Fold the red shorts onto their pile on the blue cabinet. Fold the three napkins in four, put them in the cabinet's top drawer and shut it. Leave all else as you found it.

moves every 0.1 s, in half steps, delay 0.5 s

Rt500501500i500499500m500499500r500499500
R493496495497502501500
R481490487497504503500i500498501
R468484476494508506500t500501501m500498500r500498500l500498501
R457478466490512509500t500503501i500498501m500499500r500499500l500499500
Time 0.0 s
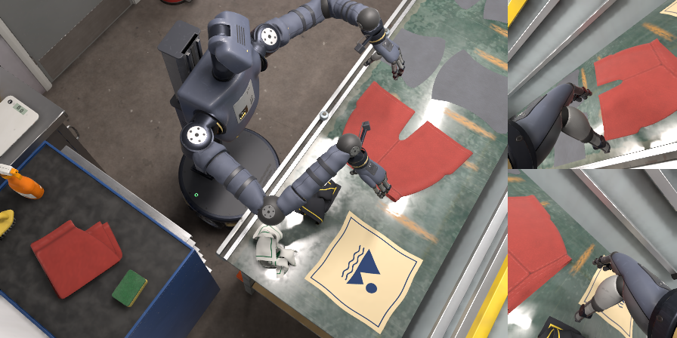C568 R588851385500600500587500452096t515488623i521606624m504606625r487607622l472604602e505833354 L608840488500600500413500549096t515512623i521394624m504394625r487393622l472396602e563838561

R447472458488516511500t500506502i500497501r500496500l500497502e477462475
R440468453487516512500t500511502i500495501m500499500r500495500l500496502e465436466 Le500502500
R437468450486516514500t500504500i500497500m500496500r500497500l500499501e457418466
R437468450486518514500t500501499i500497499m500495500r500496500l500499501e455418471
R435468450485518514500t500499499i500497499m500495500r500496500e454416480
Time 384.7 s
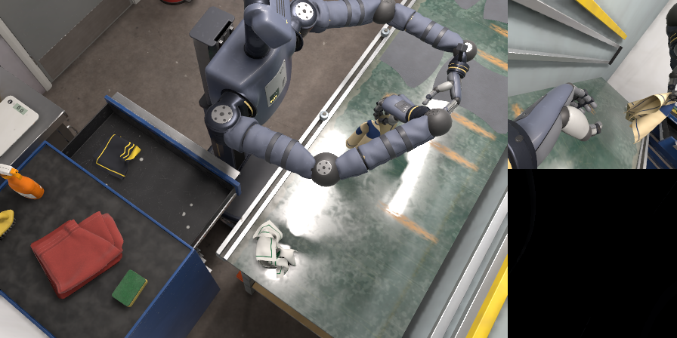C568 R590800415490599514447483583000t517546622i521560625m504559625r488554622l473556609e542782367 L640825440418542460456500590029t515475624i521431625m504431625r487430622l473428609e606809529

L489506490495500507500t500503500i500497500m500497500r500497500l500497500
L480510484494500511500
L473510480493498514500t500505500i500495500m500495500r500496500l500496500e490534503
L466512477492498516500r500496500l500497500e487546502
R499498502 L461514473491498518500t500504500i500496500m500496500r500496500l500496500e485548501
L459512473491498520500t500504500i500496500m500496500r500496500l500496500e483546500
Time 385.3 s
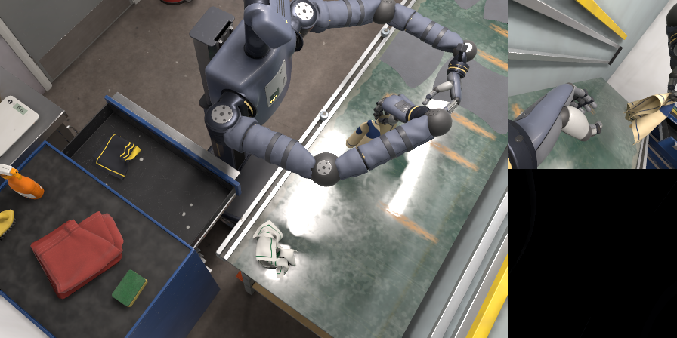C568 R590800415490599514447483583000t517546622i521560625m504559625r488554622l473556609e542782367 L639826439418541460456500590030t515475624i521431625m504431625r487430622l473428609e606809529

L456512474491498520500t500504500i500496500r500497500l500496500e481548500
L454510475490500518500e479546499
L454508475493500514500t500502500m500498500r500498500e479542499
L456506476493500513500
L457506478494500511500i500499500l500499500
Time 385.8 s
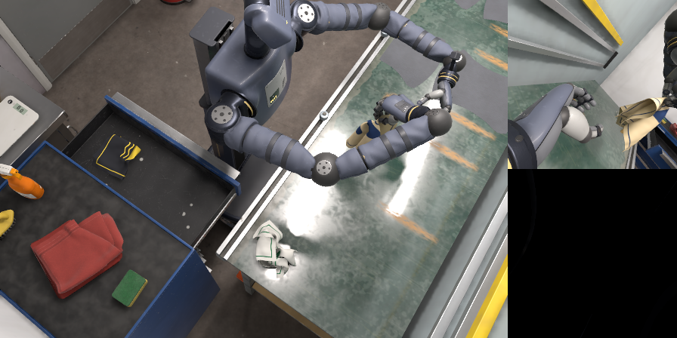C568 R590800415490599514447483583000t517546622i521560625m504559625r488554622l473556609e542783367 L631828434414527457455500589041t515481624i521425625m504425625r487424622l473423609e603819529

L466504484495500507500
L476502489498500506500
L487500495
hold
L500500500
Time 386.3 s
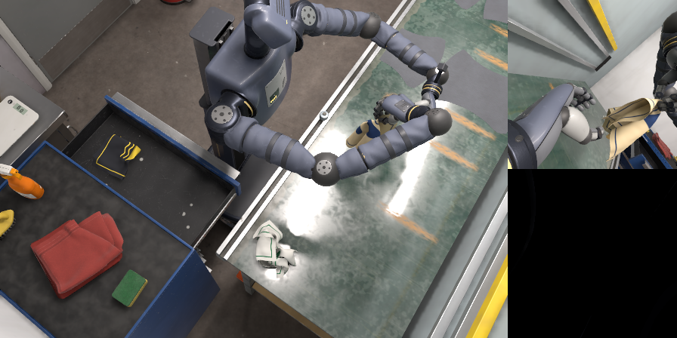C568 R590800415490599514447483583000t517546622i521560625m504559625r488554622l473556609e542782367 L619830426411510455455500589049t515485624i521422625m504421625r487421622l473419609e598830529

hold
L498500499
L493500495
L489502494
L482502491
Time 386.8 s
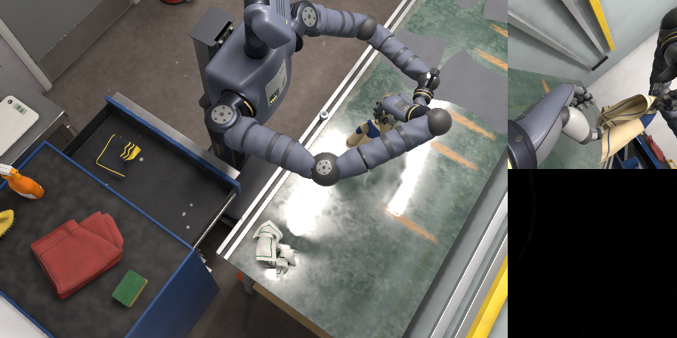C568 R590800415490599514447483583000t517546622i521560625m504559625r488554622l473556609e542782367 L613830424411505455455500589049t515485624i521421625m504421625r487421622l473418609e596833530

L476500489
L473500486
L471502486t500499500r500502500l500502500
L473502486t501494500i500503500m500502500
L477500488t500498500m500503500r500503500
L482500491t501494500m500502500l500502500
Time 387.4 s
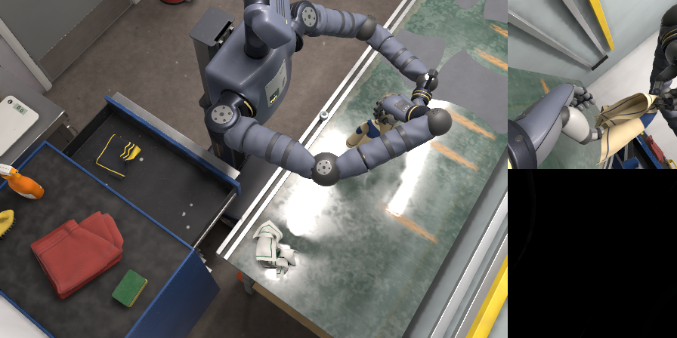C568 R590800415490599514447483583000t517546622i521560625m504559625r488554622l473556609e542782367 L611831423411505455455500589049t515485624i521421625m504421625r487421622l473418609e596833530

L487500493t500501500m500502500r500501500
hold
L498500499
Lt500498500i500503500m500503500r500503500l499503500
Lt500495500i500502500m500501500
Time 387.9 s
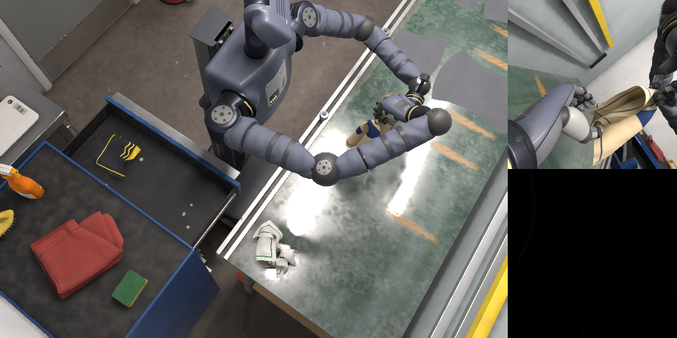C568 R590800415490599514447483583000t517546622i521560625m504559625r488554622l473556609e542782367 L604831419411505455455500589044t515482624i521423625m504422625r487422622l473420609e595835530

Lt500498500i500503500m500502500
Lt500495500i500503500m500502500l500501500
Lt501489498i500506499m500504499r500503500l500504500
Lt500501500i500500501m500501500
Lt500495499i500504499m500503499r500503500
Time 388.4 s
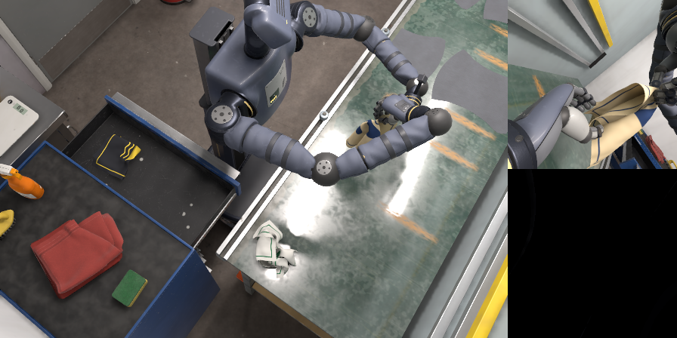C568 R590800415490599514447483583000t517546622i521560625m504559625r488554622l473556609e542782367 L603831418411505455455500589043t515482624i521424625m504425625r487424622l473422609e594835530

Lt499504501i500500501m500501500
Lt500496500i500503499r500503500l500502500
Lt500501501i500502501m500502501
Lt500497500i500502500m500501501l500502500
Lt501490498i500506499m500503500
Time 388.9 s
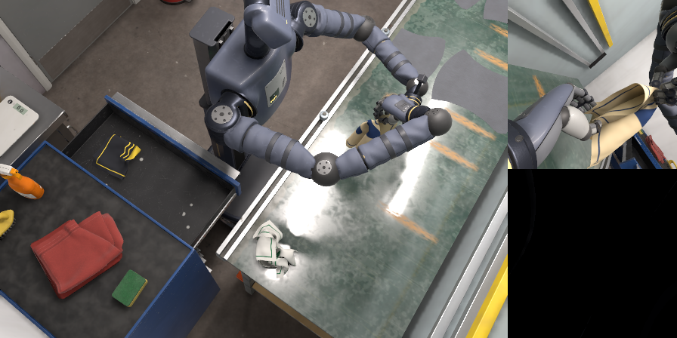C568 R590800415490599514447483583000t517546622i521560625m504559625r488554622l473556609e542782367 L603831418411505455455500589031t515474623i521429625m504428625r487429622l472427609e594835530

Lt500499500i500501500r500503500l500503500
Lt500497499i500504499m500502499
Lt499503501i500500501m500503500
Lt500497500i500502500m500501500r500504500l500504500
Lt501489497i500505498m500503499
Lt502481494i500510497m500505498r500504500l500505500
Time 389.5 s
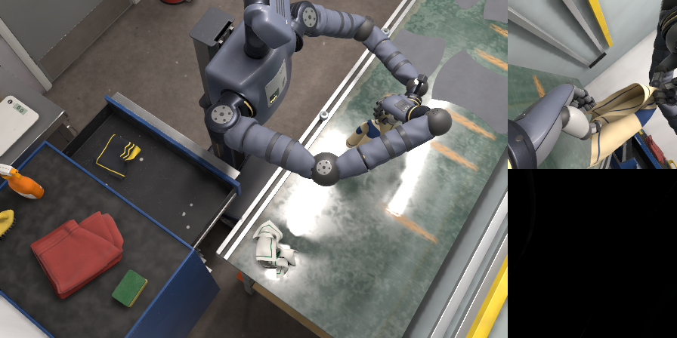C568 R590800415490599514447483583000t517546622i521560625m504559625r488554622l473556609e542782367 L603831418411505455455500589024t515471624i521433625m504431626r487432622l472430609e594835530

Lr500503500
hold
Lt500494498i499505499m500503500r500502500l500502500
Lt501494498i499506498r500502500
Lt501493498r500502500l500502500
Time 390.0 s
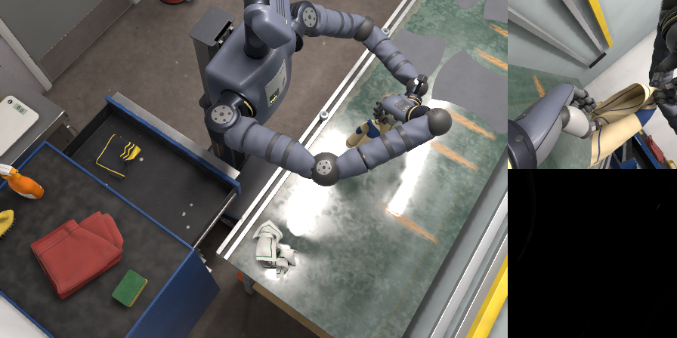C568 R590800415490599514447483583000t517546622i521560625m504559625r488554622l473556609e542782367 L603831418411505455455500589016t516467623i521437625m504434625r487437622l472435609e594835530

Li500507498m500503500r500502500l500502500
Lt501492497i500508498r500502500l500502500
Lt501492497r500502500l500502500
Lt501491497i500509497m500503499r500502500l500502500
Lr500502500l500502500
